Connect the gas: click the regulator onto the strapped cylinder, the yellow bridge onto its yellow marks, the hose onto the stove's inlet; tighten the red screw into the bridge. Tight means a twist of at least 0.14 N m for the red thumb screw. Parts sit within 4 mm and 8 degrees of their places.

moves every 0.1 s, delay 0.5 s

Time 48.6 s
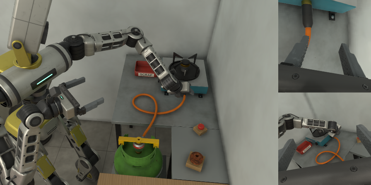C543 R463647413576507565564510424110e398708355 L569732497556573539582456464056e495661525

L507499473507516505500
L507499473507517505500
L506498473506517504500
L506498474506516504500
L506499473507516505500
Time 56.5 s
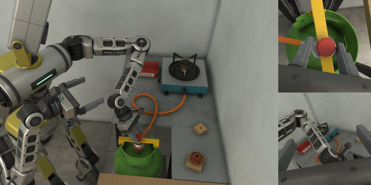C543 R463647413576507565564510424110e399708355 L504736427544587479457500410043e503658500

L498500501506500513500
L499500501505500510500
L499499500503490507500
L499500500501472503500
L500500500500459500500e501498499
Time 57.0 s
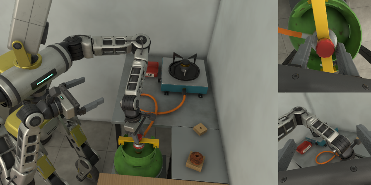C543 R463647413576507565564511424110e398708355 L504737427516598492457500410043e504655497

L500500500500455500500
L500500500500455500500
L500500501500455500500
L500500500500455500500
L500500500500455500500
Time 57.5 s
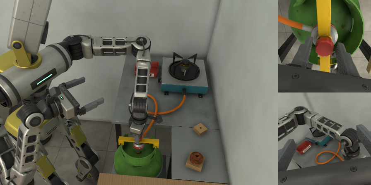C543 R463647413576507565564510424110e398708355 L503737427500600500475500403043e504656494

L500501500500478500484
L500500500500518500500e501496498
L500500500500546500500
L500500500500555500500
L500500500500556500500
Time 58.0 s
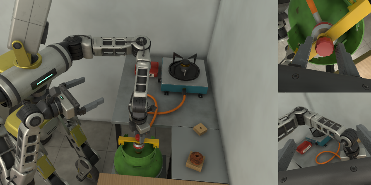C543 R463647413576507565564510424110e398708355 L503736427500600500557500418043e504656495

L500500500500556500500
L500500500500555500500e500497498
L500500500500555500500
L500500500500556500500
L500500501500556500500
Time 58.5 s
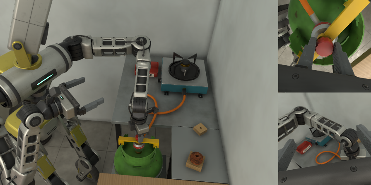C543 R463647413576507565564511424110e399708355 L503737427500600500526500403030e504655494

L500500501500556500500e501498500
L501500501500556500500
L501500501500555500500
L501500501499555499500e499498500
L501500501499556500500
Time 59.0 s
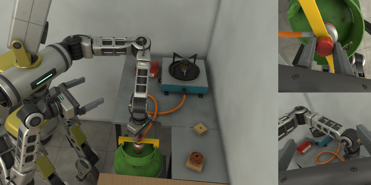C543 R463647413576507565564510424110e398708355 L503737427500600500430500429030e504655494

L501500501500556500500
L501500501500555499500
L501500501500555499500e500498499
L501500501500556500500
L502500501500556500500
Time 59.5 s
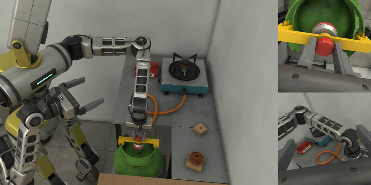C543 R463647413576507565564510424110e398708355 L503737427500600500403500526030e504654494

L502500500500555499500
Re501500500 L502500500499555499500e500497499
L502500500499556500500
L502500500500556500500
L501500500499555499500
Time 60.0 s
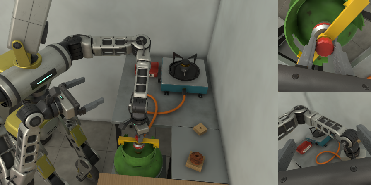C543 R463647413576507565564510424110e398708355 L503737427499600500474500597030e504654493

L501500500499555500500
L501500500500543500500e500498500
L501500500500521500500
L501500500500506500500
hold
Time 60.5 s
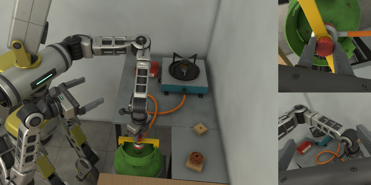C543 R463647413576507565564510424110e398708355 L503737427499600500571500571030e504653493

hold
L501500500500476500512
L501500500500453500500
L500500500500445500500e500500500
L500500500500444500500
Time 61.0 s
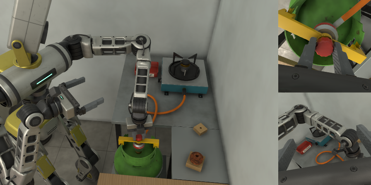C543 R463647413576507565564510424110e398708355 L503737427500600500598500518030e504653493

L500500499500444500500
Re501500500 L500501500500445500500e500499500
L499500500500445500500
L499499500500445500500
L500500500500444500500
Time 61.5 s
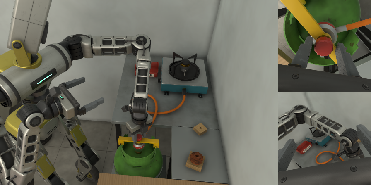C543 R463647413576507565564511424110e398708355 L503737427500600500574500567042e504654493

L500501500500444500500e499500501
L500500500500444500500
L500499500500445500500
L500500500500445500500
L500501500500444500500e500500500
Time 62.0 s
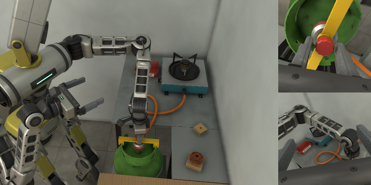C543 R463647413576507565564510424110e398708355 L503737427500600500480500598042e504654493

L500500500500444500500
L500500500500445500500
L500500500500445500500
L500500500500444500500e501499501
L500500500500444500500
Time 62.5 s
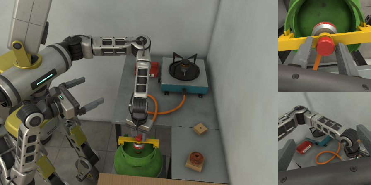C543 R463647413576507565564510424110e399708355 L503737427500600500405500531042e504655494

L500500500500445500500
L500500500500445500500
L500500500500444500500e501498500
L500500500500444500500
L500500500500445500500
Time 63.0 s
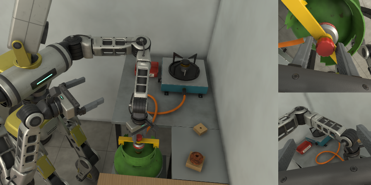C543 R463647413576507565564510424110e398708355 L503737427500600500426500433042e504655494

L500500500500445501500
L500500500500452501484
L500500500500491500500
L500500500500532499500e500498499
L500500500500552500500
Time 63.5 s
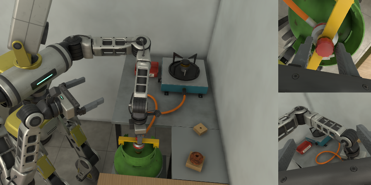C543 R463647413576507565564510424110e399708355 L503737427500600500521500402042e504655494

L500500500500556500500
L500500500500556499500e501496498
L500500500500555500500
L500500500500555500500
L500500500500556500500
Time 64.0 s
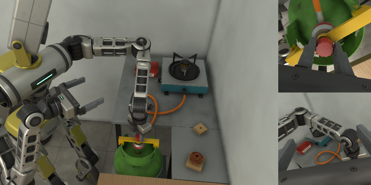C543 R463647413576507565564511424110e398708355 L503737427500600500555500416030e504656495

L500500501500556500500
L500500501499556500500e501498500
L500500501500555500500
L500500501500555500500
L501500501500556500500
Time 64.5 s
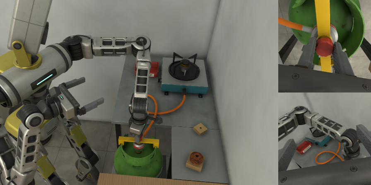C543 R463647413576507565564510424110e399708355 L503737427500600500455500411030e504655494

L501500501500556500500e499497499
L501500501500555500500
L501500501500555500500
L501500501500556500500
L502500501500556500500e500498500
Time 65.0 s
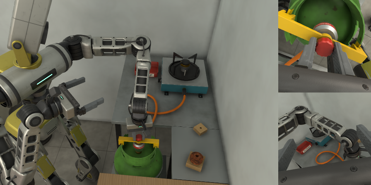C543 R463647413576507565564510424110e398708355 L503737427500600500400500494030e504655494

L502500501500555500500
L502500501500555500500
L502500500500556500500
Re501500500 L502500500500556500500e500497499
L502500500500555500500
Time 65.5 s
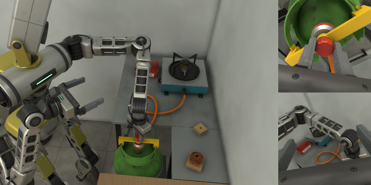C543 R463647413576507565564510424110e398708355 L503737427500600500445500584030e504654493

L502500500500555500500
L502500500499556500500
L502500499499552500500
L501500499500532500500
Re501500500 L501500499499511500500e500497499
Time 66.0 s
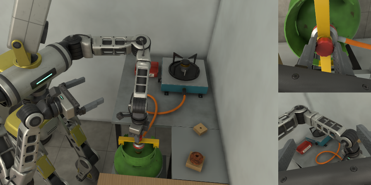C543 R463647413576507565564510424110e398708355 L503737427500600500545500589030e504654493

L501500499499502500500
hold
L501500499500496500512
L501500499500476500500
L501500499500455500500
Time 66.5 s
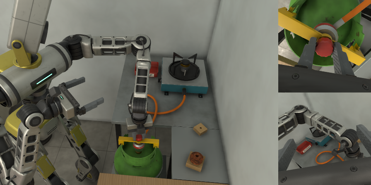C543 R463647413576507565564510424110e398708355 L503737427500600500598500520030e504654493

L500500500500446500500
L500500500500445500500e500500501
L500500500500445500500
L500500500500444500500
L500500501500444500500e500501500
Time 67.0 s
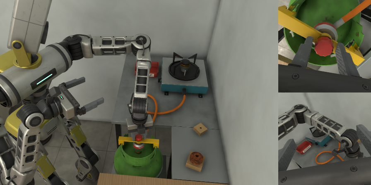C543 R463647413576507565564510424110e398708355 L503737427500600500595500532042e504653493

L500500500500445500500
L500500500500445500500
Re501500500 L500501500500444500500e500499500
L500500500500444500500
L499499499500445500500
